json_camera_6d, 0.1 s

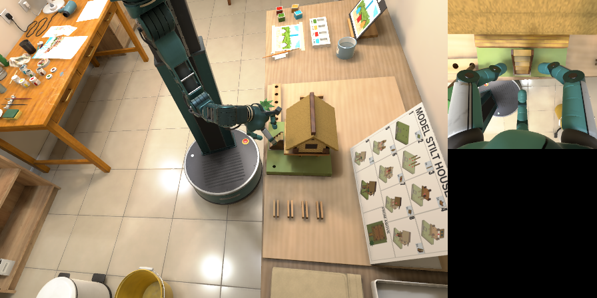R 175 -54 1018, 55 48 68, -52 83 -17, 63, tips 0 -40 152, 35 20 153, -34 20 152. Base. Camera 975, -20 -51 -83
{"arm": {"position": [0.175, -0.054, 1.018], "rotation": [0.649, 0.263, -0.714, -0.524, 0.835, -0.169], "gripper": 0.063, "thumb": [0.000, -0.040, 0.152], "index": [0.035, 0.020, 0.153], "middle": [-0.034, 0.020, 0.152]}, "base": [0.000, 0.000, 0.000]}

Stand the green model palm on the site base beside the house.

{"arm": {"position": [0.171, -0.056, 1.012], "rotation": [0.620, 0.289, -0.730, -0.542, 0.830, -0.132], "gripper": 0.063, "thumb": [0.000, -0.040, 0.152], "index": [0.035, 0.020, 0.153], "middle": [-0.034, 0.020, 0.152]}, "base": [0.000, 0.000, 0.000]}
